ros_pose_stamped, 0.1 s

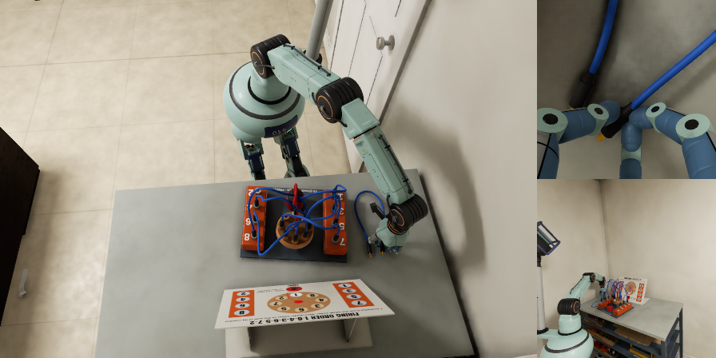R 657 53 29, 0 0 -100, 39 92 0, 6, tips 0 -15 145, 6 7 143, -4 7 141. Base. Camera 875 -464 1213, -44 22 -87, 45 89 0
pose: {position: {x: 0.6567, y: 0.0527, z: 0.0286}, orientation: {x: 0.201, y: 0.980, z: 0.001, w: 0.002}}
gripper: {position: 0.0058}
thumb: {thumb_x: 0.0000, thumb_y: -0.0149, thumb_z: 0.1445}
index: {index_x: 0.0062, index_y: 0.0073, index_z: 0.1433}
middle: {middle_x: -0.0037, middle_y: 0.0073, middle_z: 0.1415}
base: {forward: 0.0000, left: 0.0000, turn_left: 0.000}

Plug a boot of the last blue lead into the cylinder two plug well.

pose: {position: {x: 0.6513, y: 0.0539, z: 0.0663}, orientation: {x: 0.212, y: 0.977, z: 0.006, w: 0.012}}
gripper: {position: 0.0196}
thumb: {thumb_x: 0.0000, thumb_y: 0.0101, thumb_z: 0.1295}
index: {index_x: -0.0193, index_y: -0.0107, index_z: 0.1203}
middle: {middle_x: 0.0173, middle_y: -0.0097, middle_z: 0.1225}
base: {forward: -0.0001, left: -0.0002, turn_left: 0.000}
